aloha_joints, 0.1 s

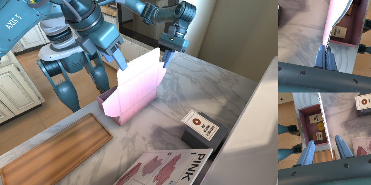R joints 70 20 -46 79 80 -101 -41, 538 -64 305, 0 43 -90, 100 1 0, 51. L joints 55 33 -41 77 76 -96 -59, 544 186 185, 0 -41 -91, -100 0 1, 2. Torso joints 465. Base. Camera 822 -264 511, -50 52 -69, 72 70 1
[0.953, 0.569, -0.713, 1.352, 1.319, -1.672, -1.033, 0.02, 1.229, 0.353, -0.810, 1.374, 1.389, -1.763, -0.708, 0.46, 0.465, 0.000, 0.000, 0.000]

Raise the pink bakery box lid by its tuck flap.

[0.953, 0.569, -0.714, 1.353, 1.319, -1.672, -1.032, 0.04, 1.179, 0.332, -0.836, 1.374, 1.347, -1.707, -0.714, 0.46, 0.465, 0.000, 0.000, 0.000]
